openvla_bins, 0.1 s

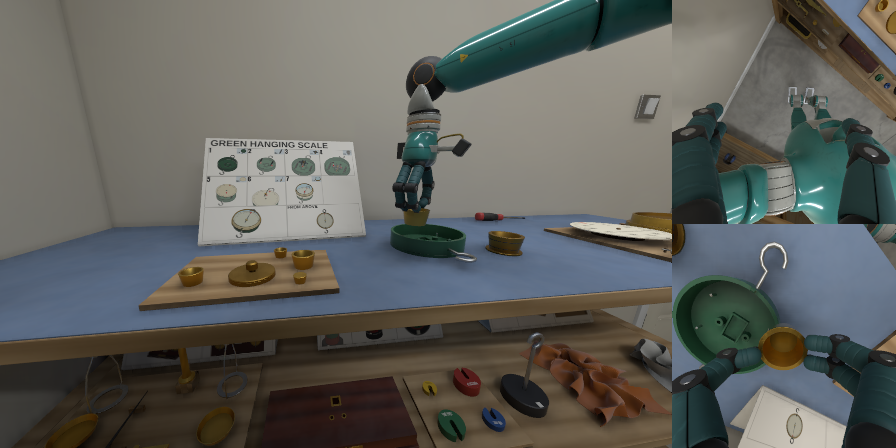R 162 -28 454, 0 97 23, -65 17 -74, 42, tips 0 -31 130, 12 28 131, -12 27 131. L -296 -201 -126, 0 97 23, 77 -15 63, 126, tips 0 75 145, 12 -74 147, -12 -74 147. Base. Head -40 13. Camera 173, 0 -97 -22

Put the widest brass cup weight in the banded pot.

147 127 131 128 128 128 54 128 128 128 128 128 128 128 128 128 128 128 128 128 128 128 255 128 128 128 128 128 128 128 128 128 128 128 128 128 128
